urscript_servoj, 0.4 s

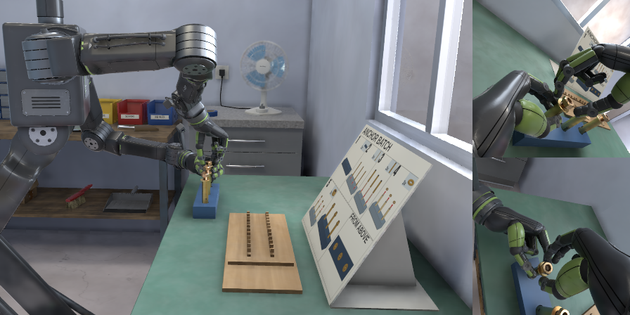R joints 96 21 -117 112 -133 51 -101, 438 15 116, -2 -1 -100, 84 54 -2, 30, tips 15 24 124, 24 69 125, 6 70 125, -10 40 66, -22 39 60. L joints 10 28 -33 91 115 -31 -5, 439 20 79, -14 -98 -14, -99 14 0, 11, tips 15 -32 124, 23 -58 126, 7 -59 125, -10 -43 56, -22 -41 51. Torso joints 438. Base. Camera 186 -1312 441, 24 94 -23, 97 -24 2
servoj([1.6803, 0.3713, -2.0439, 1.9561, -2.3290, 0.8877, -1.7572]) # right
rq_move(176) # right
set_thumb([0.015, 0.024, 0.124]) # right
set_index([0.024, 0.069, 0.125]) # right
set_middle([0.006, 0.070, 0.125]) # right
set_ring([-0.010, 0.040, 0.066]) # right
set_little([-0.022, 0.039, 0.060]) # right
servoj([0.1675, 0.4964, -0.5731, 1.5925, 2.0155, -0.5474, -0.0835]) # left
rq_move(225) # left
set_thumb([0.015, -0.032, 0.124]) # left
set_index([0.023, -0.058, 0.126]) # left
set_middle([0.007, -0.059, 0.125]) # left
set_ring([-0.010, -0.043, 0.056]) # left
set_little([-0.022, -0.041, 0.051]) # left
set_torso([0.438])
set_base([0.000, 0.000, 0.0000])

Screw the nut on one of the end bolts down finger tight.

servoj([1.6825, 0.3697, -2.0424, 1.9559, -2.3252, 0.8887, -1.7581]) # right
rq_move(210) # right
set_thumb([0.015, 0.031, 0.124]) # right
set_index([0.023, 0.063, 0.125]) # right
set_middle([0.006, 0.062, 0.125]) # right
set_little([-0.021, 0.039, 0.060]) # right
servoj([0.1661, 0.4960, -0.5729, 1.5893, 2.0151, -0.5488, -0.0864]) # left
rq_move(255) # left
set_thumb([0.015, -0.050, 0.118]) # left
set_index([0.022, -0.049, 0.123]) # left
set_middle([0.006, -0.051, 0.121]) # left
set_ring([-0.010, -0.042, 0.056]) # left
set_little([-0.021, -0.041, 0.051]) # left
